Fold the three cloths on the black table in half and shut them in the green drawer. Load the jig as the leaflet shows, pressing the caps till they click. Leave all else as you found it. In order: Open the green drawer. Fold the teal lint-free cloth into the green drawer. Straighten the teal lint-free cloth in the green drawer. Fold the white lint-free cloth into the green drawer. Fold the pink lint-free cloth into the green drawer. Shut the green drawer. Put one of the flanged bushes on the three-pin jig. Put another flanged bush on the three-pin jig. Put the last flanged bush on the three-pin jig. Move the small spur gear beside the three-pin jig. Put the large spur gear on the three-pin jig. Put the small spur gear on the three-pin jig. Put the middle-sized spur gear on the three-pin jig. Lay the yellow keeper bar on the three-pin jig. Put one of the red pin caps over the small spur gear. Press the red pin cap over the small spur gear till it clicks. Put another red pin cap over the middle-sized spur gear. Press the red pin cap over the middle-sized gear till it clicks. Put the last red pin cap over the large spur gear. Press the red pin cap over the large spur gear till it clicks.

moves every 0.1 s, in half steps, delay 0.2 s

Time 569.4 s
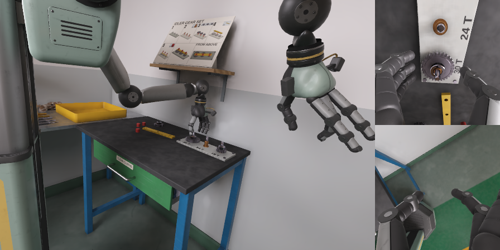C515 R571521351538591518542500409050t500465645i523602629m500533647r477603629e512452273 L519573499501600500436501423080t500550645i523453647m500452646r477453647e441530458

L457500545
L458500548
L458500548
L458498548
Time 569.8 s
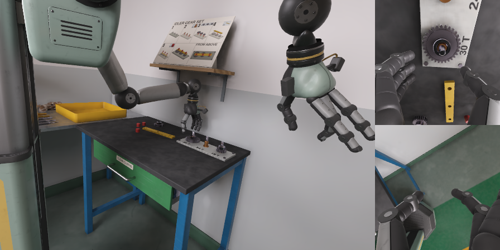C515 R571521351538591518542500409050t500465645i523602629m500533647r477603629e512452273 L510573508501600500436501423080t500550645i523453647m500452646r477453647e437532460

L458500548
L458500551
L459500549
L458500548
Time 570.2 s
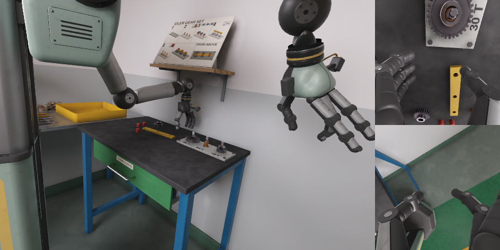C515 R571521351538591518542500409050t500465645i523602629m500533647r477603629e512452273 L501573519501600500436501423080t500550645i523453647m500452646r477453647e434532462

L458500548
L459500549
L459500549
L459500549
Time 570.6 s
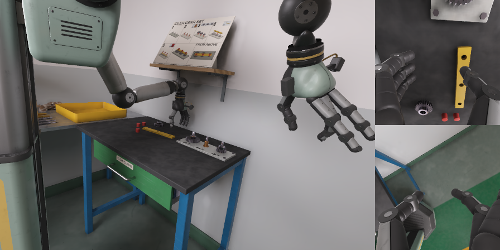C515 R571521351538591518542500409050t500465645i523602629m500533647r477603629e512452273 L492573530501600500436501423080t500550645i523453647m500452646r477453647e432532466

L459500549
L459500549
L459500549
L458502548
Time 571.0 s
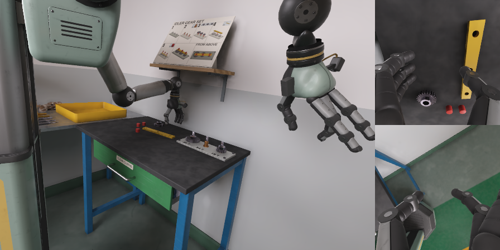C515 R571521351538591518542500409050t500465645i523602629m500533647r477603629e512452273 L485573539501600500436501423080t500550645i523453647m500452646r477453647e431531471

L458504546
L459504549
L460504547
L458506548
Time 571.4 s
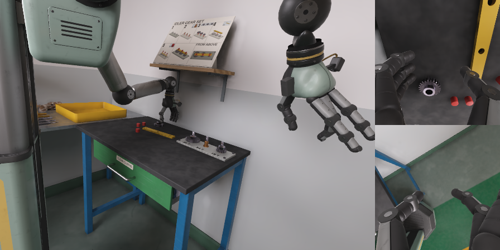C515 R571521351538591518542500409050t500465645i523602629m500533647r477603629e512452273 L475574551501600500436501423080t500550645i523453647m500452646r477453647e428530477

L458506548
L462506543
L467506537
L475504527
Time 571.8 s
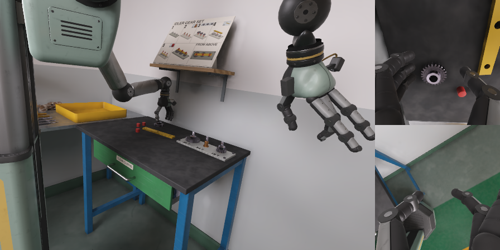C515 R571521351538591518542500409050t500465645i523602629m500533647r477603629e512452273 L466575562501600500436500423080t500550645i523453647m500452646r477453647e425528483

L482502518
L490500511
hold
hold
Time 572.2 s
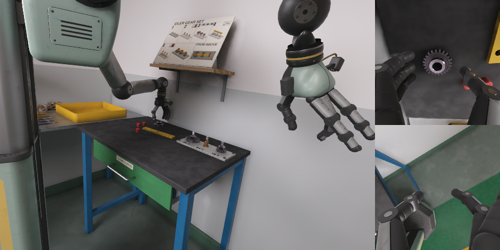C515 R571521352538591518542500409050t500465645i523602629m500533647r477603629e512452273 L461576568501600500436500423080t500550645i523453647m500452646r477453647e423526488

hold
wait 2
L499500497
hold
hold
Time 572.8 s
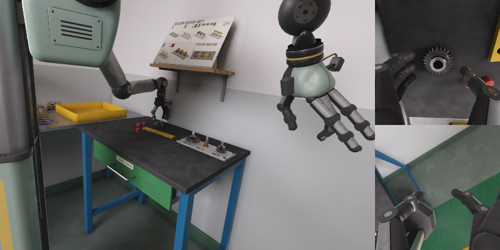C515 R571521352538591518542500409050t500465645i523602629m500533647r477603629e512452273 L460576569501600500436501423080t500550645i523453647m500452646r477453647e423526488

hold
L498500499t500499500i500501500
L496502498t500493500i500503500m500504500r500503500
L496506500t500498500i500501500m500502500r500501500
L495508502t500496500i500502500m500503500r500502500
L495510502t500502500i500501500m500501500r500501500
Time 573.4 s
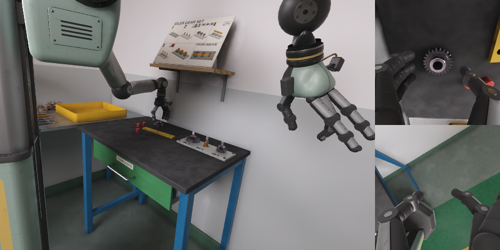C515 R571521352538591518542500409050t500465645i523602629m500533647r477603629e512452273 L460577568501600500436501423079t500549645i523454647m500453646r477453647e423526488

L496510500t500499500i500502500m500502500r500502500
L497510501t500501500i500499500m500499500r500501500
L497510501i500499500m500499500
L496510498501500503500i500499500m500499500r500499500
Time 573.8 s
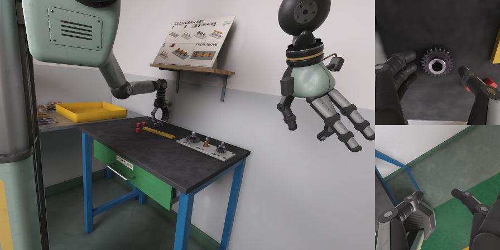C515 R571521352538591518542500409050t500465645i523602629m500533647r477603629e512452273 L460579569501600500436501423074t500547645i523455647m500455646r477455647e422526488

L496510498
L497510501
L497510501
L498510499
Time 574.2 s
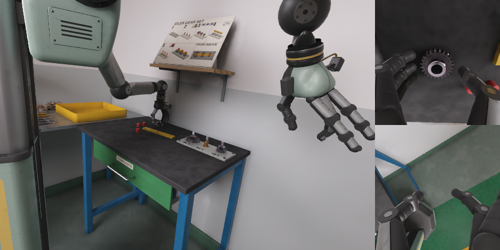C515 R571521352538591518542500409050t500465645i523602629m500533647r477603629e512452273 L460582569499600501436500423075t500547645i523455647m500454646r477455647e421526489

L499510497e500494509
L498506499
L498504499
L498502499
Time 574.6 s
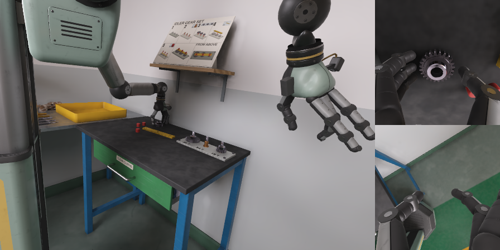C515 R571521352538591518542500409050t500465645i523602629m500533647r477603629e512452273 L460584569499600501436500423075t500547645i523455647m500454646r477454647e420526489

hold
hold
hold
hold
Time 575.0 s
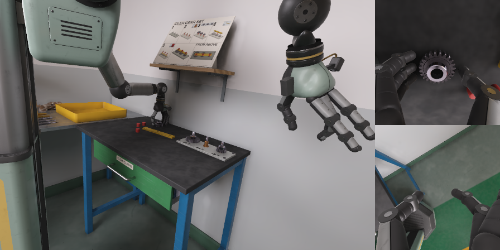C515 R571521352538591518542500409050t500465645i523602629m500533647r477603629e512452273 L460585569500600501436500423075t500547645i523455647m500454646r477454647e420526490

hold
L498500499
L498502499
L498502499
hold
L498500499
L498502499
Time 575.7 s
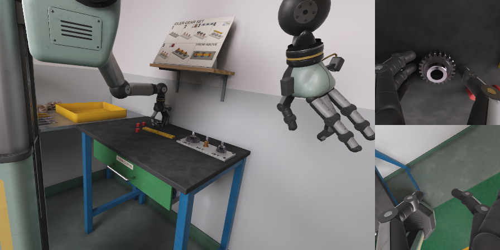C515 R571521352538591518542500409050t500465645i523602629m500533647r477603629e512452273 L460586569500600501436500423075t500547645i523455647m500454646r477454647e420526490

Lt500499500i500501500m500502500r500501500
Lt500496500i500505500m500505500r500505500
hold
L498502499t500495500i500505500m500505500r500505500
Li500505500m500505500r500505500
